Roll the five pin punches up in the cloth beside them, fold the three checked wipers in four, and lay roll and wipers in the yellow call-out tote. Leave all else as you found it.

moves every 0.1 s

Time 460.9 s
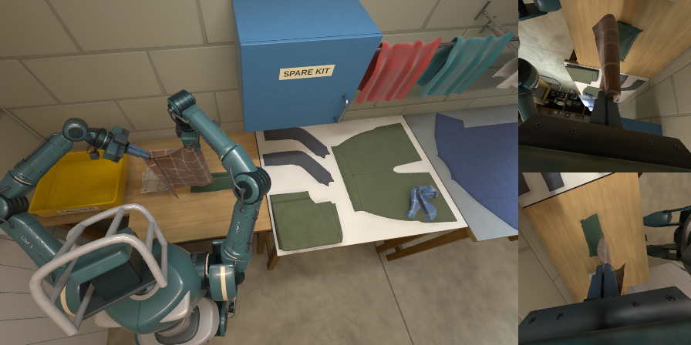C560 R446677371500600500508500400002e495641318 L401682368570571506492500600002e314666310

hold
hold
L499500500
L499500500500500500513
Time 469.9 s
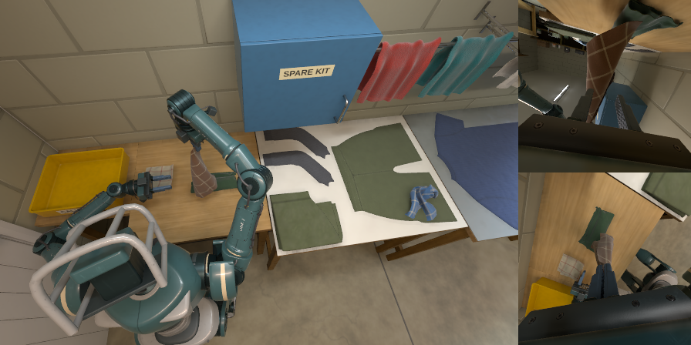C560 R446677371500600500576500435002e498646322 L407732366597503523477500597040e303736297

R500500500500486500500 L504504502
R500500500500487500500 L504504502
R500500500500488500500 L504503502
R500500500500490500500 L504503502
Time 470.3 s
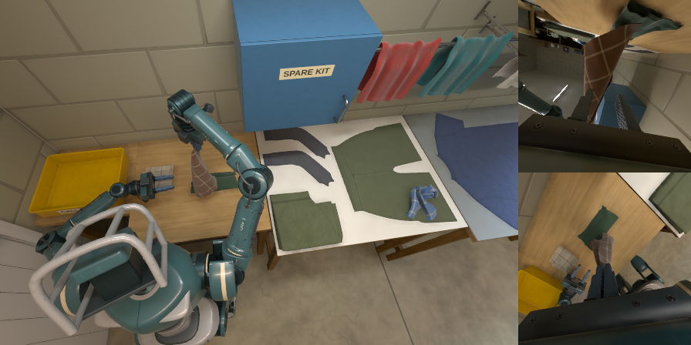C560 R446677371500600500587500450002e498646323 L408733367597503524476500597040e304737298

R500500500500492500500 L504503502
R500500500500494500500 L505504502500499500500
R500500500500497500500 L504503502
L502502501
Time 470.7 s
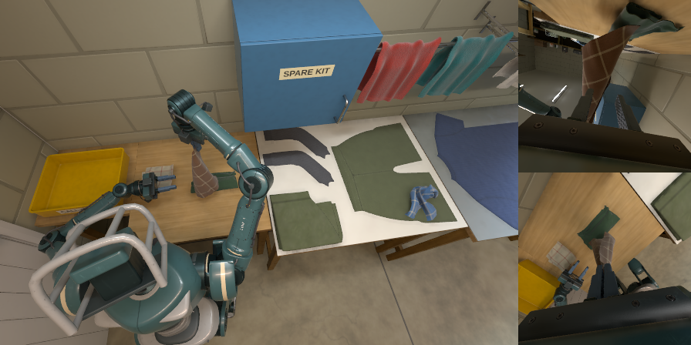C560 R446677371500600500590500456002e499647324 L410735368597503525475500597040e305738299

R500500500500499500500
hold
hold
hold
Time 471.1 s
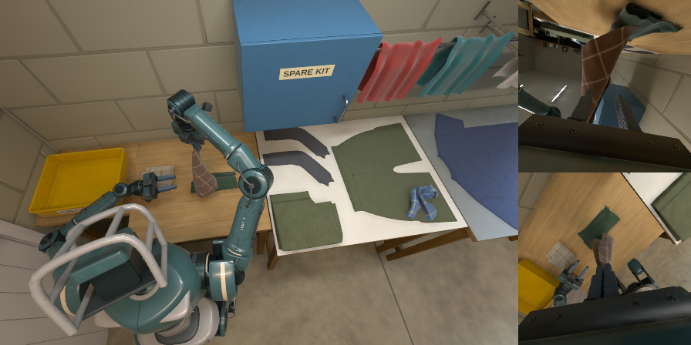C560 R446677371500600500590500457002e499647324 L410735368597503525475500597040e305738299

hold
hold
hold
hold
hold
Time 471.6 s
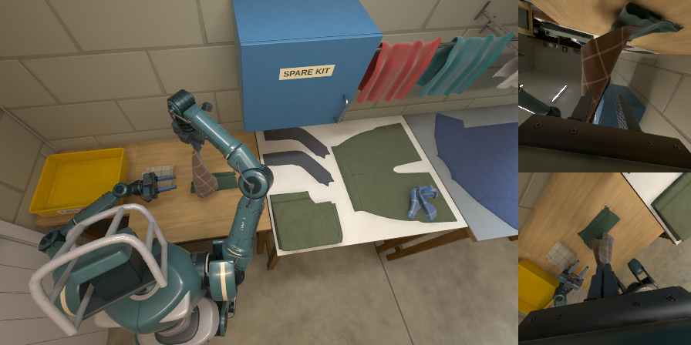C560 R446677371500600500590500457002e499647324 L410735368597503525475500597040e305738299

hold
hold
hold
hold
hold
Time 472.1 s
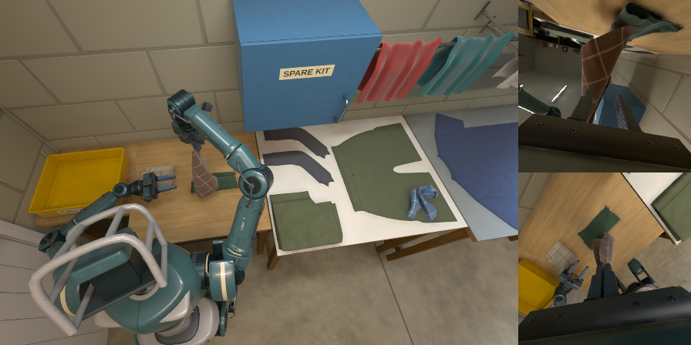C560 R446677371500600500590500457002e499647324 L410735368597503525475500597040e305738299

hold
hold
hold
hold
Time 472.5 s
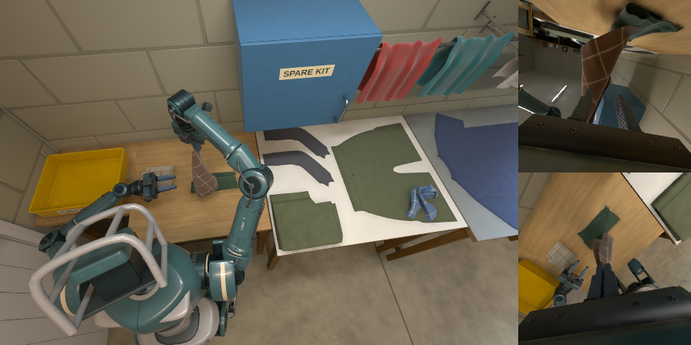C560 R446677371500600500590500457002e499647324 L410735368597503525475500597040e305738299

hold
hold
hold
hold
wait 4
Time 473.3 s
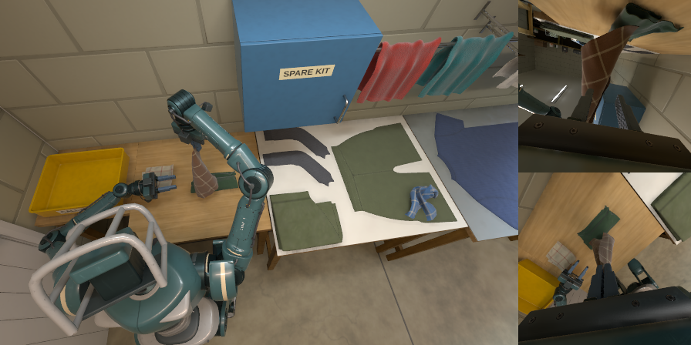C560 R446677371500600500590500457002e499647324 L410735368597503525475500597040e305738299

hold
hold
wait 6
R500494500 L500494500
R500488500 L499488500
